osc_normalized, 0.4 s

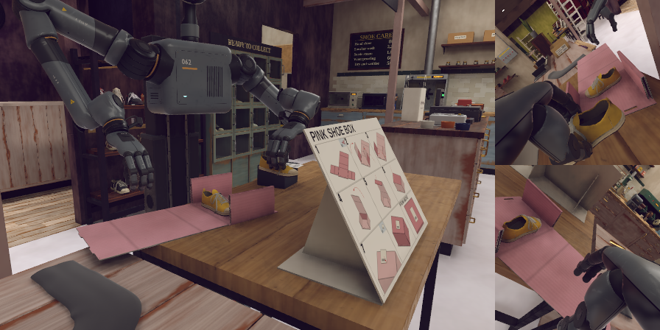R 299 -335 892, 4 -1 -100, 100 7 4, 70, tips 16 3 124, 28 90 125, 6 90 124, -16 90 121. L 457 38 917, 1 -14 -99, -17 97 -14, 32, tips 17 -20 124, 25 -68 125, 6 -69 125, -14 -65 121. Base. Camera 1129 -695 1119, -72 66 -20, 67 74 1

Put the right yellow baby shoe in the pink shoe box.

[0.000, 0.000, 0.000, 0.000, 0.000, 0.000, -0.46, 0.000, 0.000, 0.000, 0.000, 0.000, 0.000, 0.000, 0.000, 0.000, 0.000, 0.000, 0.000, -0.188, -0.560, -0.031, -0.003, -0.006, -0.303, 0.63, 0.000, 0.000, 0.000, 0.000, 0.000, 0.000, 0.000, 0.000, 0.000, 0.000, 0.000, 0.000, 0.000, 0.000, 0.000]
